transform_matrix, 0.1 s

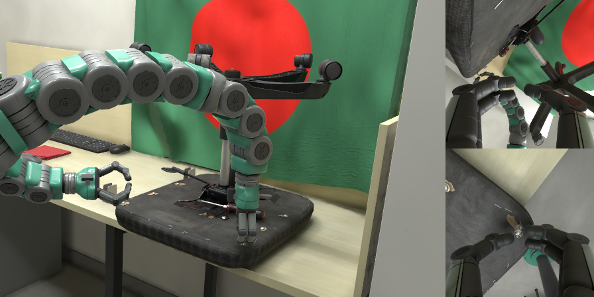R 648 -582 80, 0 0 -100, -87 -49 0, 15, tips 0 -17 129, 12 15 130, -12 15 131. L 681 -235 152, 58 -82 1, 58 42 70, 11, tips 0 15 130, 12 -13 131, -12 -14 131. Camera -406 -931 591, 90 36 -25, 39 -92 7
right matrix: 0.493 -0.870 -0.004 0.648 -0.870 -0.493 0.000 -0.582 -0.002 0.003 -1.000 0.080; gripper: 0.015; thumb: 0.000 -0.017 0.129; index: 0.012 0.015 0.130; middle: -0.012 0.015 0.131
left matrix: 0.573 0.582 0.578 0.681 0.400 0.417 -0.816 -0.235 -0.716 0.698 0.006 0.152; gripper: 0.011; thumb: 0.000 0.015 0.130; index: 0.012 -0.013 0.131; middle: -0.012 -0.014 0.131

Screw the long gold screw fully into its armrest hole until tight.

right matrix: 0.862 -0.507 -0.003 0.646 -0.507 -0.862 -0.001 -0.585 -0.002 0.003 -1.000 0.080; thumb: 0.000 -0.017 0.130; index: 0.012 0.016 0.130; middle: -0.012 0.016 0.131
left index: 0.012 -0.014 0.131
